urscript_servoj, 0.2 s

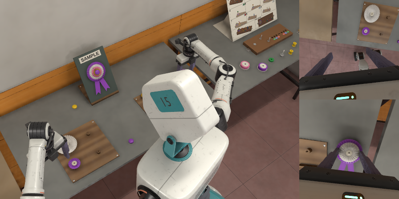R joints 61 72 -63 52 -96 84 -4, 424 -659 803, 0 0 -100, -29 -96 0, 79. L joints 108 53 -85 101 -75 107 -130, 439 271 1038, 0 0 -100, 0 -100 0, 128. Torso joints 317. Base. Camera -184 558 2251, 35 -51 -79, -79 -61 4
servoj([1.0720, 1.2562, -1.1076, 0.9116, -1.6819, 1.4670, -0.0778]) # right
rq_move(98) # right
servoj([1.8906, 0.9311, -1.4894, 1.7582, -1.3114, 1.8626, -2.2683]) # left
rq_move(0) # left
set_torso([0.317])
set_base([0.000, 0.000, 0.0000])

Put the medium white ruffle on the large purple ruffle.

rq_move(68) # right
